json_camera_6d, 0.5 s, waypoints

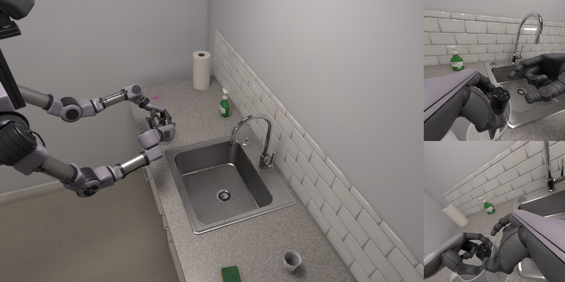R -237 -76 1595, -32 -24 92, 95 -7 31, 31, tips 15 15 124, 23 78 125, 5 43 74, -11 41 66, -27 38 60. L -256 -76 1664, 21 97 13, -93 24 -26, 42, tips 15 -18 124, 23 -75 125, 5 -75 125, -11 -40 66, -27 -37 59. Base. Camera 1221, 3 -73 -68
{"right": {"position": [-0.237, -0.076, 1.595], "rotation": [0.014, -0.969, -0.245, 0.947, -0.066, 0.314], "gripper": 0.031, "thumb": [0.015, 0.015, 0.124], "index": [0.023, 0.078, 0.125], "middle": [0.005, 0.043, 0.074], "ring": [-0.011, 0.041, 0.066], "little": [-0.027, 0.038, 0.060]}, "left": {"position": [-0.256, -0.076, 1.664], "rotation": [0.288, 0.068, -0.955, -0.934, 0.242, -0.264], "gripper": 0.042, "thumb": [0.015, -0.018, 0.124], "index": [0.023, -0.075, 0.125], "middle": [0.005, -0.075, 0.125], "ring": [-0.011, -0.040, 0.066], "little": [-0.027, -0.037, 0.059]}, "base": [0.000, 0.000, 0.000]}

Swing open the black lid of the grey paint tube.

{"right": {"position": [-0.249, -0.084, 1.632], "rotation": [0.005, -0.969, -0.247, 0.941, -0.079, 0.330], "gripper": 0.027, "thumb": [0.015, 0.017, 0.124], "index": [0.023, 0.075, 0.125], "middle": [0.005, 0.043, 0.075], "ring": [-0.011, 0.040, 0.066], "little": [-0.027, 0.037, 0.060]}, "left": {"position": [-0.257, -0.076, 1.664], "rotation": [0.288, 0.068, -0.955, -0.934, 0.242, -0.264], "gripper": 0.041, "thumb": [0.015, -0.018, 0.124], "index": [0.023, -0.075, 0.125], "middle": [0.005, -0.076, 0.125], "ring": [-0.011, -0.040, 0.066], "little": [-0.027, -0.037, 0.060]}, "base": [0.000, 0.000, 0.000]}
